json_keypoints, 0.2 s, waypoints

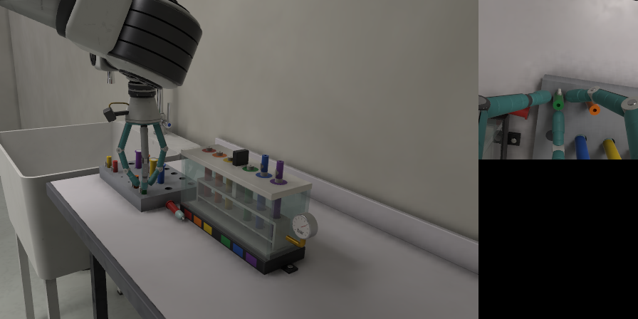R 471 -201 63, 0 0 -100, 59 80 0, 21, tips 0 -17 199, 15 8 199, -15 9 199. Base. Camera -109 -895 411, 77 56 -30, 60 -80 5
{"arm": {"points": [470.8, -201.0, 183.2, 458.5, -217.6, 63.2, 482.8, -184.7, 63.1], "thumb": [0.0, -16.7, 199.0], "index": [14.8, 8.5, 199.3], "middle": [-14.6, 8.6, 199.1]}, "base": [0.0, 0.0, 0.000]}

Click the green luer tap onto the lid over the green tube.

{"arm": {"points": [470.7, -201.1, 182.5, 459.7, -216.2, 62.5, 481.6, -186.5, 62.4], "thumb": [0.0, -14.2, 199.0], "index": [11.8, 7.0, 199.3], "middle": [-12.1, 7.1, 199.1]}, "base": [0.0, 0.1, 0.000]}
